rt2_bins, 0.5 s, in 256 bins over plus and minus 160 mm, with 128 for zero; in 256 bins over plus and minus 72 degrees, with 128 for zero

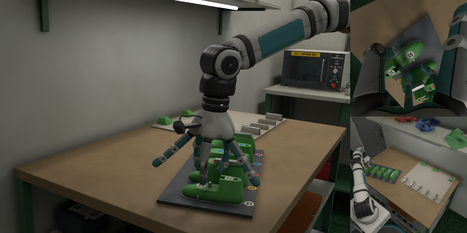R 485 617 71, 6 2 -100, 30 -95 0, 64, tips 0 -40 147, 112 -36 130, 24 32 146, -23 32 146, -112 -36 130. Base. Camera 135 1314 385, 52 -82 -23, -84 -54 3

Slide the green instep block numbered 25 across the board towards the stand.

0 128 128 163 128 128 128 152 128 128 128 129 128 127 128 128 128 128 128 128 128 128 128 128 128 128
